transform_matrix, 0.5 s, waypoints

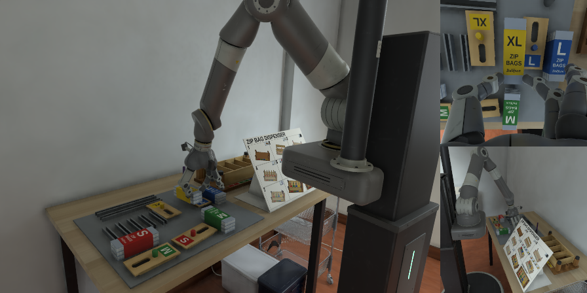R 435 296 96, 25 1 -97, 17 -99 3, 37, tips 0 -32 175, 30 107 170, 0 28 177, -30 104 173. Base. Camera -404 749 493, 81 -54 -24, -55 -84 2
matrix: 0.954 0.168 0.246 0.435 0.171 -0.985 0.009 0.296 0.244 0.034 -0.969 0.096; gripper: 0.037; thumb: 0.000 -0.032 0.175; index: 0.030 0.107 0.170; middle: 0.000 0.028 0.177; ring: -0.030 0.104 0.173
base: 0.000 0.000 0.000

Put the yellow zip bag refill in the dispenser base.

matrix: 0.965 0.170 0.199 0.510 0.174 -0.985 -0.004 0.195 0.195 0.039 -0.980 0.170; gripper: 0.022; thumb: 0.000 -0.009 0.168; index: 0.030 0.099 0.175; middle: 0.000 -0.004 0.164; ring: -0.030 0.109 0.169
